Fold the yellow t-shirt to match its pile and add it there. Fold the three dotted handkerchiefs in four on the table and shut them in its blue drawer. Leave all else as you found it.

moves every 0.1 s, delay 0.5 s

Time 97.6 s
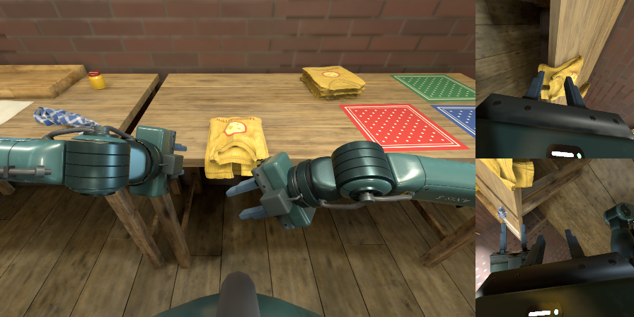C542 R497584308422560518548576456040e614558287 L470581337516564575513423563039e387536287 E500542

R497463516506508527500e500506498
R502472523505513524500e499505499
R506482526504517520500e499508499
R510494529502521515500e496509500
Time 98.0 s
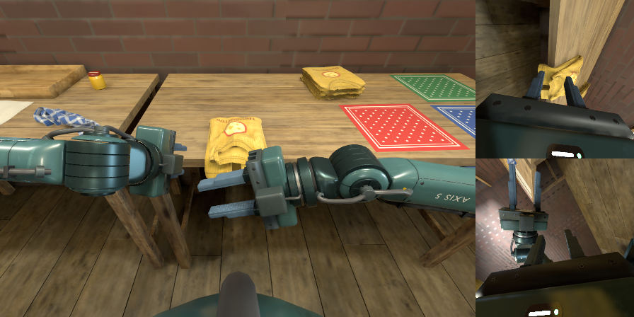C542 R487564303401515505513594469040e614560286 L470581337516564575513423563039e387536287 E500542

R515504530500523510500e498508499
R519512531499525505500
R522521530498527501500
R525527528497527497500
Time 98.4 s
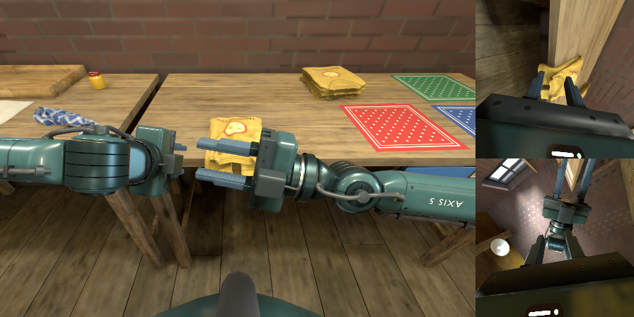C542 R488553314405481526475594477040e614563285 L470581337516564575513423563039e387536287 E500542

R527532525496526493500e498506500
R529536520496524490500e498504500
R529537515495523488500e498505500
R529536511494521487500e497505500
